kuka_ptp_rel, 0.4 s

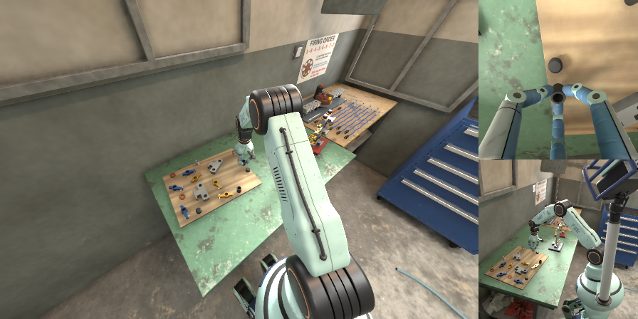R joints 23 41 85 5 46 -76, 505 -226 51, 0 0 -100, 64 77 0, 18, tips 0 -17 146, 14 8 146, -15 8 146. Torso joints 241. Base. Head -37 47. Camera 39 161 709, 55 -42 -73, -61 -80 0

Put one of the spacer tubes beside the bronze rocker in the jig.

PTP_REL {A1 5.40, A2 -7.02, A3 1.16, A4 0.51, A5 6.29, A6 -5.24}
GRIP(3.5)
